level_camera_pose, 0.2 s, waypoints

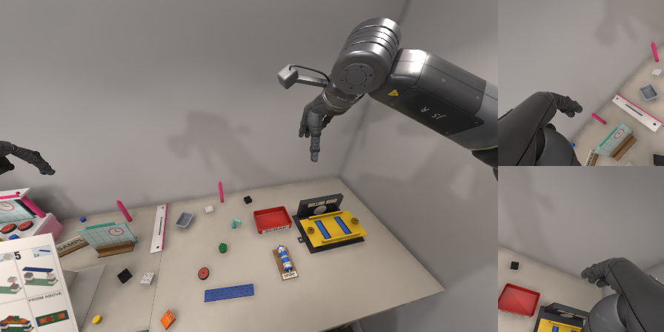R 150 224 393, 0 100 0, 4 0 100, 96, tips 15 -12 123, 21 106 124, 4 106 125, -13 107 122, -28 104 102. L -474 257 270, 0 100 0, -2 0 -100, 96, tips 15 11 123, 23 -103 125, 6 -105 125, -10 -40 66, -21 -39 60. Base. Camera 1483, 0 60 80, 100 0 0
R538556348500600500504500600096t500500500i500500500m500500500r500500500l500500500 L382564317500600500498500400096t500500500i500500500m500500500r500500500l500500500 B500500500

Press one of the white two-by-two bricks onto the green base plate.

L388572324499600500501500400077t500489501i501514500m500512500
